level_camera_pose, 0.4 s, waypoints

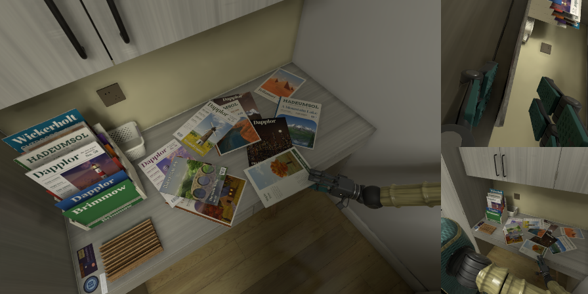R 308 898 428, -93 0 36, 0 -100 -1, 52. Base. Camera 909, -6 83 56, 100 7 0
R577724357407500536500400499052 B500500500

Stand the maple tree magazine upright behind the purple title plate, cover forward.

R557724346429499570500400499052
